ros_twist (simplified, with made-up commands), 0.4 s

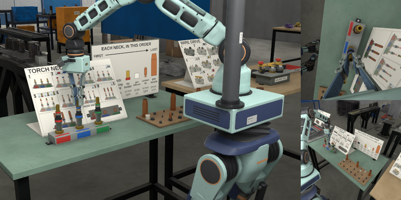R 528 341 155, 0 0 -100, 87 50 0, 13. Base. Camera -822 1045 586, 75 -60 -28, -62 -78 0

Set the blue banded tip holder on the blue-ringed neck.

twist: {linear: {x: -0.001, y: 0.001, z: 0.001}, angular: {x: 0.02, y: -0.02, z: -1.78}}
gripper: {position: 0.023}
cmd_vel: {linear: {x: 0.000, y: 0.000}, angular: {z: 0.000}}
